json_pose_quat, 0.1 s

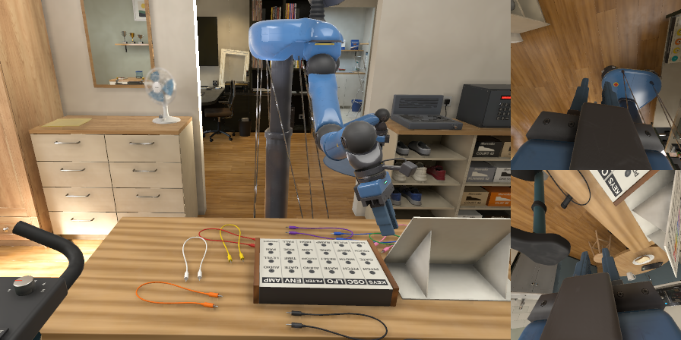R 313 -843 1075, 40 -14 -90, 32 95 0, 25. L 389 277 915, 7 13 -99, -11 -98 -14, 28. Base. Camera 189 -1581 1469, -24 90 -35, 96 26 1
{"right": {"position": [0.313, -0.843, 1.075], "rotation": [0.215, 0.160, 0.963, -0.038], "gripper": 0.025}, "left": {"position": [0.389, 0.277, 0.915], "rotation": [0.069, -0.995, 0.059, -0.029], "gripper": 0.028}, "base": [0.000, 0.000, 0.000]}

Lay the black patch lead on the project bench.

{"right": {"position": [0.313, -0.842, 1.063], "rotation": [0.215, 0.159, 0.963, -0.038]}, "left": {"position": [0.389, 0.277, 0.903]}}
